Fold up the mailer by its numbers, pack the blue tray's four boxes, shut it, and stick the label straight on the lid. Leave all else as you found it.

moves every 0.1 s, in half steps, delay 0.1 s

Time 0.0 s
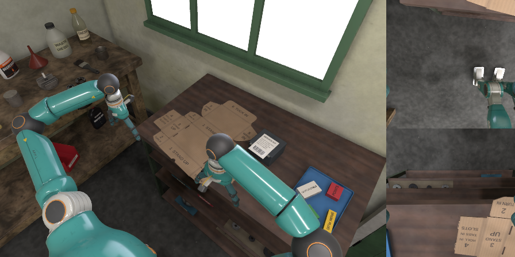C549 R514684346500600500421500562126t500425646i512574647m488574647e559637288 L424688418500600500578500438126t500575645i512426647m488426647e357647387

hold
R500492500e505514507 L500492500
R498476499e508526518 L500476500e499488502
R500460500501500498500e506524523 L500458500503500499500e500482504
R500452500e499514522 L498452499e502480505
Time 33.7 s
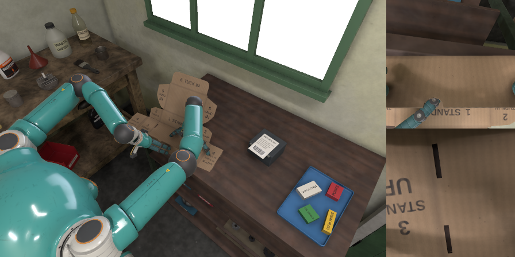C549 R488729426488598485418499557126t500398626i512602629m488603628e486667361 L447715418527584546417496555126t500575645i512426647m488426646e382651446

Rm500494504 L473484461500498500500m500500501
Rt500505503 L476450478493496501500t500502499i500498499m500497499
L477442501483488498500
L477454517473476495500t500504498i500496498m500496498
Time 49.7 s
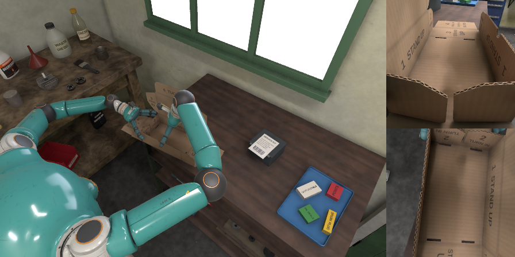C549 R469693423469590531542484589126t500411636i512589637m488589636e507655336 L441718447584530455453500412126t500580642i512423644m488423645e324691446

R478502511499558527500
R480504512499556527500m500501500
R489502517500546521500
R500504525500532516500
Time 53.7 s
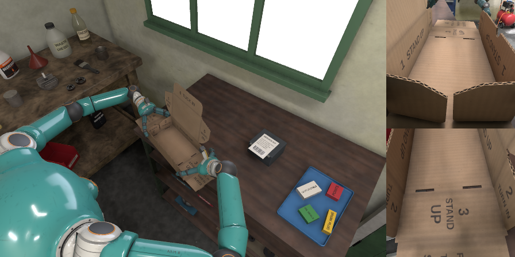C549 R495717395454566560580501560126t500412637i512587638m488587638e516670286 L452718447561530427423501436126t500580643i512422644m488423645e355691448

R500506504t500499500i500500501m500501500
Rt500502500i500498500m500499500
R504502497500502500500t500501500i500500499
R504500497t500507504i500494503m500494503
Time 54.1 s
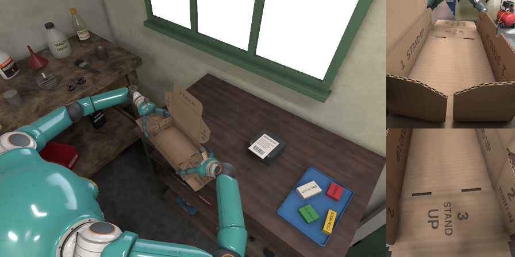C549 R495718396454564562581501559126t500415639i512584640m488584640e515672286 L452718447561530427423501436126t500580643i512422644m488423645e355691448

R504500497500502500500t500507504m500494503
R503500499t500502502i500496503m500496503
R503500499t500495498i500492505m500492505
R503500499t500494497i500491504m500493504
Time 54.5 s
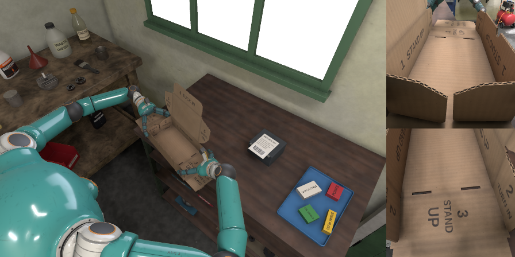C549 R495718395455564562582501558126t500419642i512579643m488579643e515671285 L452718447561530427423501436126t500580643i512422644m488423645e355691448

R503500499500502500500i500490503m500491503
R503500499i500488501m500489501
R502500501i500488500m500487500
R499500502500502500500t500508504i500498501m500498501
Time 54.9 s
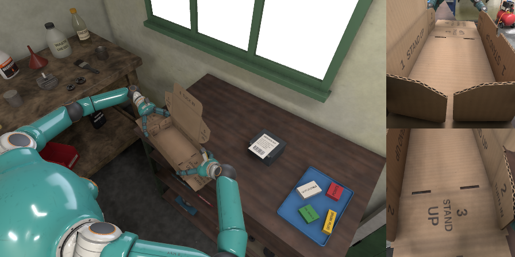C549 R496718395456564563582501557126t500414639i512566647m488566647e515671284 L452718447561530427423501436126t500580643i512422644m488423645e355691448

R498500504t500516508i500495503m500496503
R498502504500502500500t500523509i500488504m500489504
R498502504t500519506i500481503m500485503
R498502504500502500500t500517505i500478500m500484500
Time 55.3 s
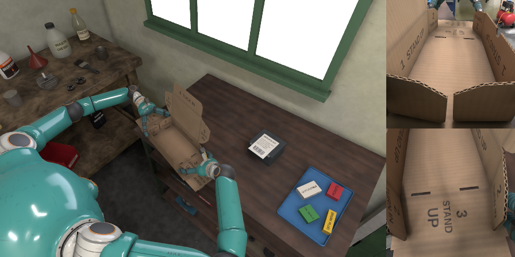C549 R495718395457564564583501556111t500430647i512559649m488558650e515671284 L452718447561530427423501436126t500580643i512422644m488423645e355691448

R499504506t500514504i500481499m500488499
R500502504500502500500t500514502i500485498m500490498
R498502504t500513499i500488498m500491498
R497502505500502500500t500510497i500491498m500493498
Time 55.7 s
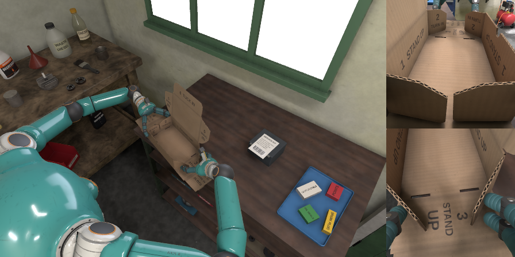C549 R495718396457564564584501555079t500445650i512541649m488542649e515671285 L452718447561530427423501436126t500580643i512422644m488423645e355691448

R496502507502502501500t500507496i500492498m500494498
R495500509502504501500t500506497
R495500509m500496499
R495500509500502500500t500505499i500494500m500496500e502492505
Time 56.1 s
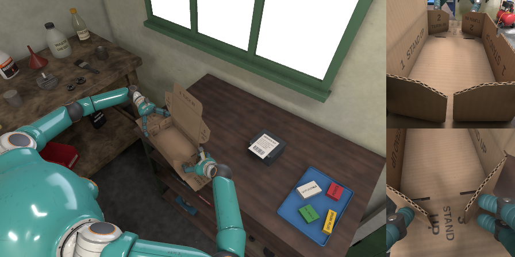C549 R494718397459563566585501553065t500453646i512535647m488536647e515671285 L452718447561530427423501436126t500580643i512422644m488423645e355691448

R495500509499504502500t500505499m500496499
R494500511t500505500i500496500m500497500
R492502511499504502500i500497499
R491502513
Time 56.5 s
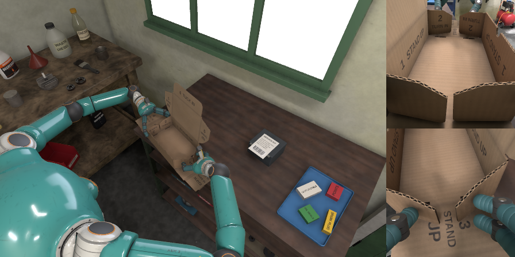C549 R492718398460563566586502551056t500458645i512531647m488532646e516670286 L452718447561530427423501436126t500580643i512422644m488423645e355691448

R489500517501504503500
R485500519501504503500t500505499i500495499m500494499
Rt500506499i500494500m500493499
R493500512t500507499
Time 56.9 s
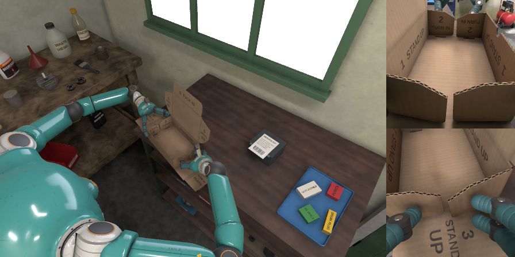C549 R490718401461563567587503549050t500461645i512529646m488528646e516670288 L452718447561530427423501436126t500580643i512422644m488423645e355691448

R485502524500498500500t500508500m500496500
R473502538501496498500t500507500i500496500
R468500544501496498500t500504500i500498500m500501500
R468500544503496499500t500499501i500502500m500507501
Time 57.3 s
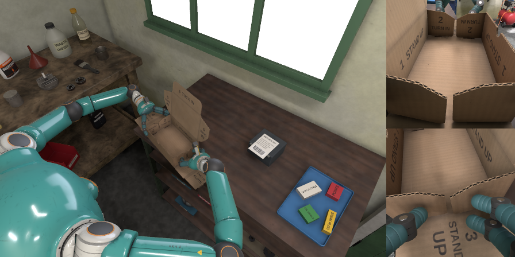C549 R488718404460563566586502551041t500468644i512529646m488524646e516671291 L451718448562531427424501435126t500579643i512422644m488422644e355690448

R479502532501496498500t500491501i500511500m500515501
R488502518498496499500t500496501i500507501m500508501
R492500511t500488500i500514500m500512500
R496500507500498500500t500494500i500508500m500504500
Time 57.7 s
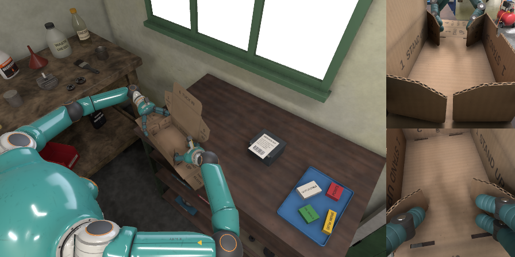C549 R483718410458563565585501553053t500464645i512534647m488534647e516673298 L452718448561530427423501436126t500579643i512422644m488422645e355690448

R507500495500496500500t500489500i500512500m500507500
R519500481499494497500t500492500
R532500465497492496500t500490500i500511499m500506500
R541500454497490496500t500491500i500511499m500505500
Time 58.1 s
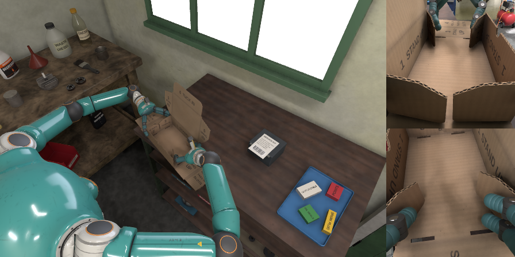C549 R485718408457564563583500556071t500454645i512544647m488541647e516673297 L452718447561530427423501436126t500579643i512422644m488422645e355690448

R545500449497488496500t500492500i500510499m500504500e500482462
R542500452496488498500t500499500i500503500e500484470
R527500471t500504500i500496501
R507502490498498499500t500505500i500494501
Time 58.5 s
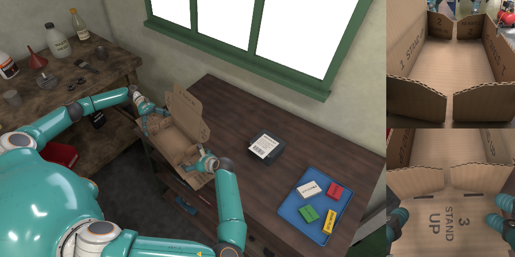C549 R494717397453566558578500562085t500447645i512553646m488546647e516670290 L452718447561530427423501436126t500579643i512422644m488422645e355691448

R502500501t500504500
Ri500497500
R499500497504498497500t500502500i500497500m500498500
R496496473518486483500t500503500i500496500
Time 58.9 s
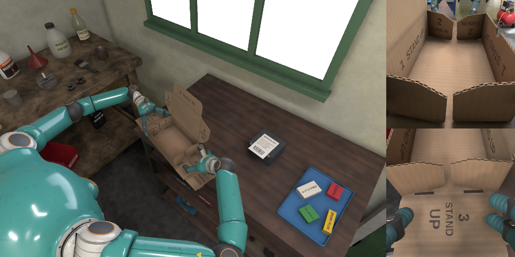C549 R494717397454567558578499563077t500452645i512547647m488546647e516670289 L452718447561530427423501436126t500579643i512422644m488422645e355691448

R492490448535472469500t500503500i500495500m500495500
R488488437540466463500t500503500i500495500m500495500
R489488435542464459500t500503500i500495500m500495500
R490490438542464459500t500505500i500495500m500495500
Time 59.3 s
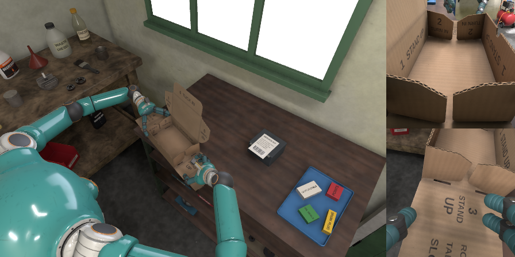C549 R492715385456562565559465573069t500455645i512542647m488541647e514667276 L452718447561530427423501436126t500579643i512422644m488422645e355691448

R489492440544464460500t500505500i500495500m500495500
R488506446544464460500t500505500i500495500m500495500e474490443
R490522451542464459500t500505500i500495500m500495500e475514453
R490536459541464461500t500505500i500495500e475546457
